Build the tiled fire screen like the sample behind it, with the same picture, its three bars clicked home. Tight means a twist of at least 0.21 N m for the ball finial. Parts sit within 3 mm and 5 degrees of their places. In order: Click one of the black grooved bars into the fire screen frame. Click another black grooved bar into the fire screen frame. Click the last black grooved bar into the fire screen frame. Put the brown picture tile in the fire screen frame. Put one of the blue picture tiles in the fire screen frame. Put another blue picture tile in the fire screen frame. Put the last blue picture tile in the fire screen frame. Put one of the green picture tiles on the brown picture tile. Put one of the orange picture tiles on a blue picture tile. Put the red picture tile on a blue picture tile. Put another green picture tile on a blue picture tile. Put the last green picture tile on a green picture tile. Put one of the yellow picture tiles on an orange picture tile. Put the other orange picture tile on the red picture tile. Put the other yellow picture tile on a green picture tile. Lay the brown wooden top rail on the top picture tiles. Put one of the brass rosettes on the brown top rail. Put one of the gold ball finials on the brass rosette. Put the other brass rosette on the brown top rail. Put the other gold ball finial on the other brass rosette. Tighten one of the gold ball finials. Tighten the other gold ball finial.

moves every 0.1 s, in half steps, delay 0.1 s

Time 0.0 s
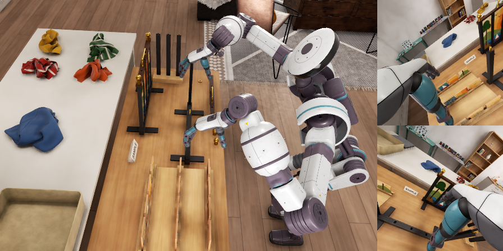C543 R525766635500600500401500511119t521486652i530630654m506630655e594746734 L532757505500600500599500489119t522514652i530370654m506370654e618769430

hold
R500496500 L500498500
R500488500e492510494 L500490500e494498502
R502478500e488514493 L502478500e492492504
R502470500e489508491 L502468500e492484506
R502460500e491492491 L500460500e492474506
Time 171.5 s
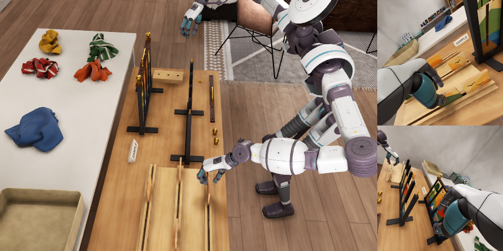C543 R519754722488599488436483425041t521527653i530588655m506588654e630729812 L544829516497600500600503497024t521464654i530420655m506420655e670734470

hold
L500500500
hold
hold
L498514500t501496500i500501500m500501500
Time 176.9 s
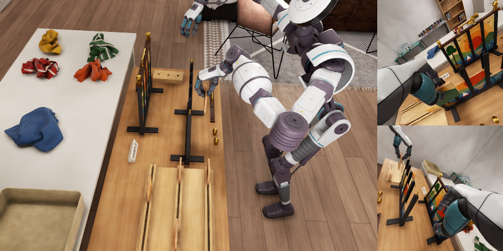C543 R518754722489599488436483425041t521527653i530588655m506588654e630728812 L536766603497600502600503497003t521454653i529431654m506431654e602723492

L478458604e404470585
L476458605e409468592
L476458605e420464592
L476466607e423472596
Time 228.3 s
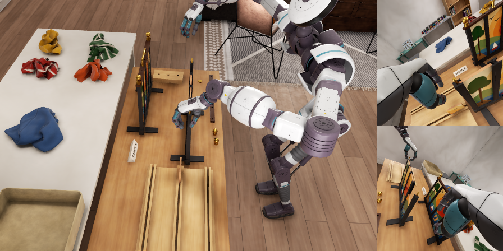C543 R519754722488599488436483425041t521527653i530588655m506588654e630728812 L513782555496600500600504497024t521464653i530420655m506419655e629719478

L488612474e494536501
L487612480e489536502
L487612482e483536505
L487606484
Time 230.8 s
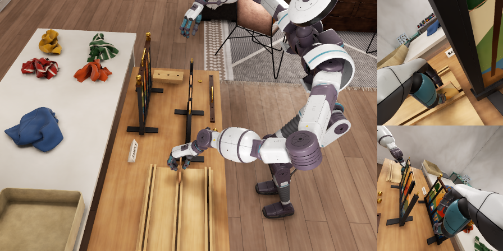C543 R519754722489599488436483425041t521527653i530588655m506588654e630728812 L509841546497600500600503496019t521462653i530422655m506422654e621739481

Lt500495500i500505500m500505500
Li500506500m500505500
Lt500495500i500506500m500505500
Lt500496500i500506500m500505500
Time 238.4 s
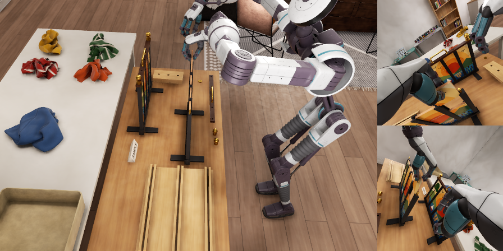C543 R518754722489599488436483425041t521527653i530588655m506588654e630728812 L520761669495600502600506497003t521454653i529432655m506431654e562697551

hold
hold
hold
L500514500
L500534500e495514503
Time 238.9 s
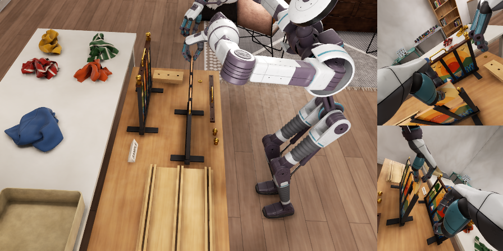C543 R519754722488599488436483425041t521527653i530588655m506588654e630728812 L520761669494600501600506497003t521454653i529432655m506431654e561697552

L502560500e491528503
L500572502e489534504
L500572502e489542504
L500560500e492534501
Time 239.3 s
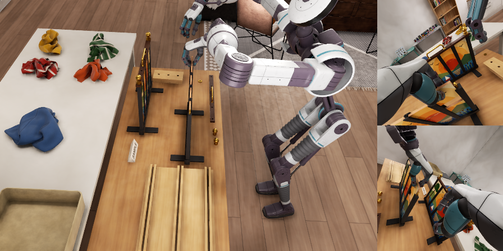C543 R519754722488599488436483425041t521527653i530588655m506588654e630728812 L520771669494600501600506497003t521454653i529431655m506431654e560702553

L500542500e494526501
Re500502500 L502530500t501486496i500510496m500504498e496516501
L502516500t500495499i500503499m500501500e498510500
Lt500501500i500499500m500499500e502494500
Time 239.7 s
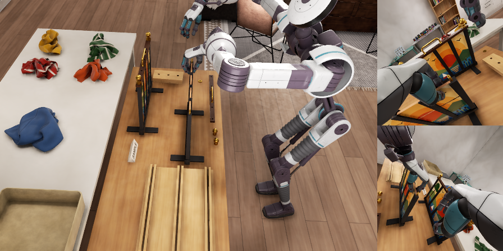C543 R519755722489599488436483425041t521527653i530588655m506588654e630730812 L520782669495600501600505497003t521454653i529431655m506431654e558708553

Re500500500
Lt500501500i500499500m500499500
Lm500499500
Lt500503500i500498500m500497500
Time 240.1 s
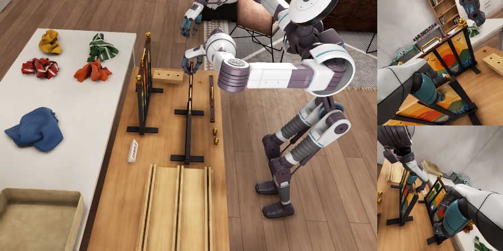C543 R519755722489599488436483425041t521527653i530588655m506588654e630728812 L520783669495600501600505497007t521456653i530429655m506429655e558709553

Lt500504500i500496500m500496500
hold
Lt500501500i500497500
hold
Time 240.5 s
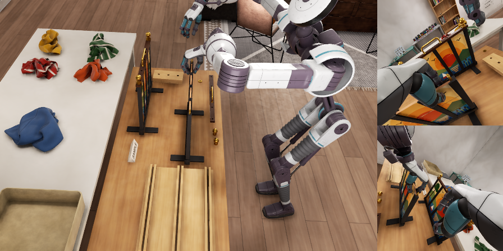C543 R519754722488599488436483425041t521527653i530588655m506588654e630728812 L520782669494600501600506497014t521460653i530426655m506425655e558708553

hold
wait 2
L500476500t500503500i500498500m500497500e504480501
L500454500t500505500i500495500m500495500e506470499
L502438500e509460495
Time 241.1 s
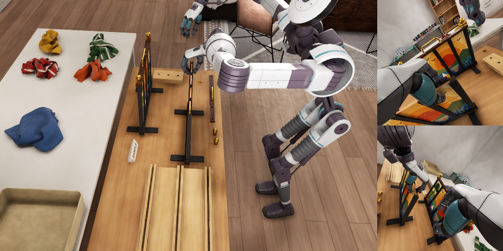C543 R519754722489599488436483425041t521527653i530588655m506588654e630728812 L520781669495600501600505497016t521460653i530424655m506424655e558708553

L512450500t501500500i500500499m501500500
L530444503t501502500i500498500m500498500
L552456507t500505500i500495500m500495500
L561472512t500506500i500494500m500494500e502478511
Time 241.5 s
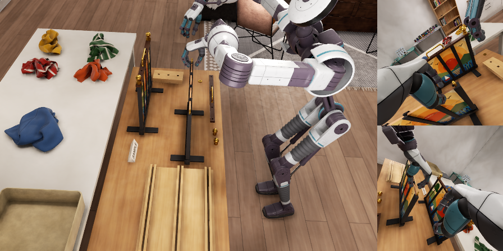C543 R518754722488599488436483425041t521527653i530588655m506588654e630728812 L522769669494600501600506497022t521463653i530421655m506421655e560701552

L560494518e497486518
L557530532e487500538
L557558544501500496500
L554582554499500496500
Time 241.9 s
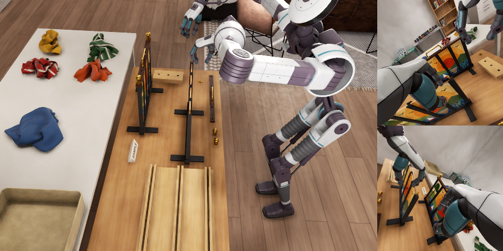C543 R519754722488599488436483425041t521527653i530588655m506588654e630728812 L534767673494600502600506497033t521469653i530415655m506415655e560698556

L545590556499500496500e472548572
L539596557e473554575
L537598557500500498500e477556575
L535602557499500496500e479562574
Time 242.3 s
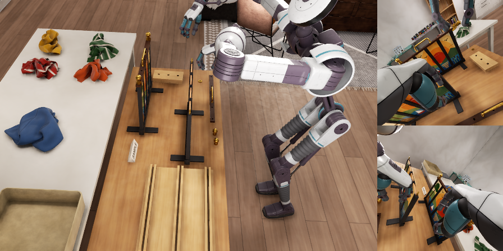C543 R518754722488599488436483425041t521527653i530588655m506588654e630728812 L544785684496600501600504497034t521469653i530415655m506415655e554707570

L529598558e485562579
L525600559e488576573
L525602559500502498500e492616558
L522602561e502662547
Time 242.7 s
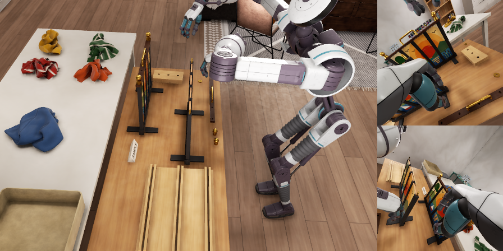C543 R519754722489599488436483425041t521527653i530588655m506588654e630728812 L551805695498600500600502497034t521469653i530415655m506415655e551720586

L521602558e516688539
L515600557e530686538
L513594555502500500500e543672536
L508576546e544638528
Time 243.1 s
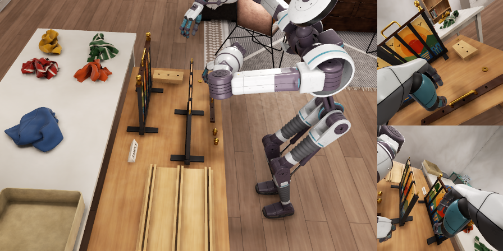C543 R518754722489599488436483425041t521527653i530588655m506588654e630728812 L555825707500600500600500496034t521469653i530415655m506415655e554754595

L507552532e537598520
L502528514e521552510
L499512504e508522501
L498500500500500500500
